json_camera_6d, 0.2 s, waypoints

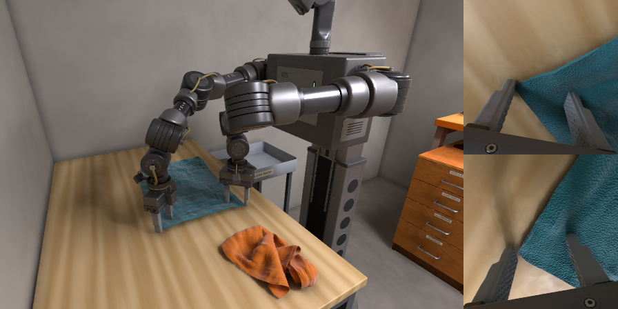R -209 209 799, 0 92 39, 27 -38 89, 56. L 17 162 908, 0 92 39, -96 -11 26, 57. Base. Camera 1320, 0 -92 -39
{"right": {"position": [-0.209, 0.209, 0.799], "rotation": [-0.964, -0.105, 0.245, 0.267, -0.377, 0.887], "gripper": 0.056}, "left": {"position": [0.017, 0.162, 0.908], "rotation": [-0.280, 0.375, -0.884, -0.960, -0.111, 0.257], "gripper": 0.057}, "base": [0.000, 0.000, 0.000]}

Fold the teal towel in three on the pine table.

{"right": {"position": [-0.209, 0.212, 0.801], "rotation": [-0.964, -0.101, 0.247, 0.267, -0.378, 0.886], "gripper": 0.057}, "left": {"position": [0.017, 0.165, 0.909], "rotation": [-0.280, 0.376, -0.883, -0.960, -0.110, 0.258], "gripper": 0.057}, "base": [0.000, 0.000, 0.000]}
